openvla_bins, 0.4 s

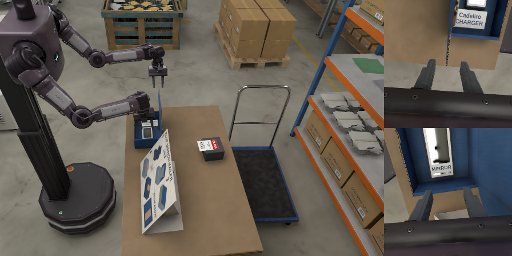R -255 -9 1617, 5 67 74, 99 -13 5, 50. L -207 -260 1759, -4 82 58, -99 6 -15, 40. Base. Camera 1288, 6 -72 -69

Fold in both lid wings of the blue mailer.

168 121 69 142 126 130 86 128 129 127 128 128 128 93 128 128 128
